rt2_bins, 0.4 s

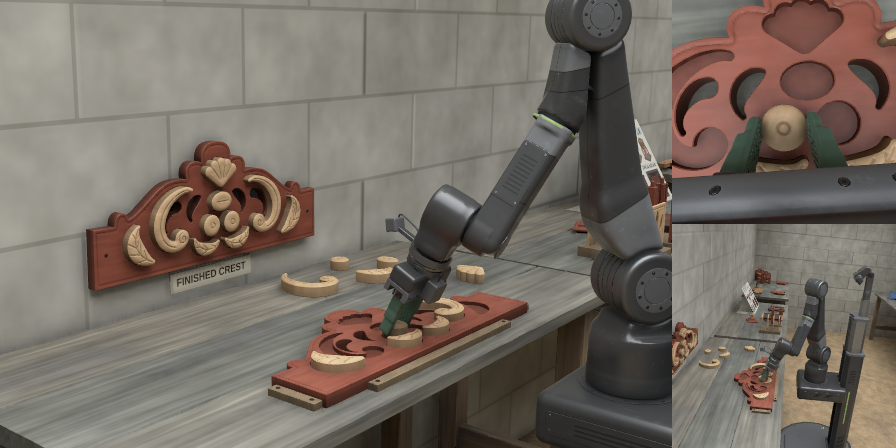R 387 214 45, 44 0 -90, -1 -100 0, 41. Base. Camera -462 1423 533, 62 -76 -21, -78 -63 1

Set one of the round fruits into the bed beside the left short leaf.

0 128 129 123 128 128 128 183 128 128 128
